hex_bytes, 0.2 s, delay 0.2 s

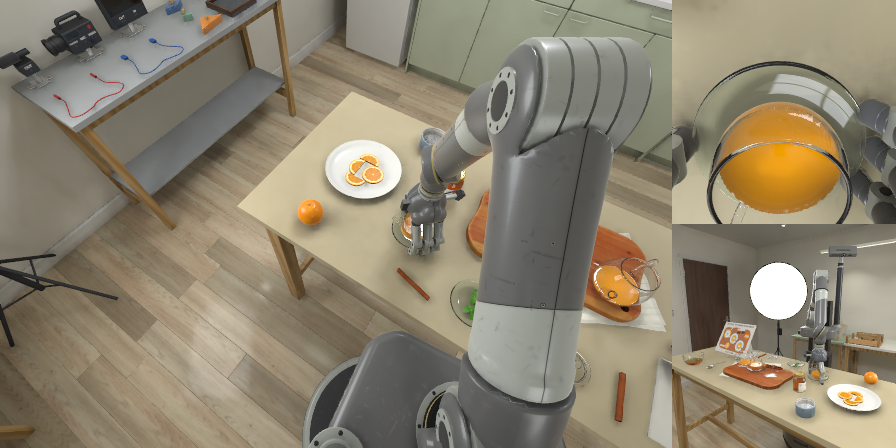R 230 803 454, 0 100 -2, 17 -2 -98, 125, tips 0 -77 176, 30 62 178, 0 71 178, -30 62 178. Base. Head 28 60. Camera 827, 0 86 51, 100 0 0

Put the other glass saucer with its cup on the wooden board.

8008008008008008004FE80088880E8007B87FA8007B98078007B67FD800800800800800
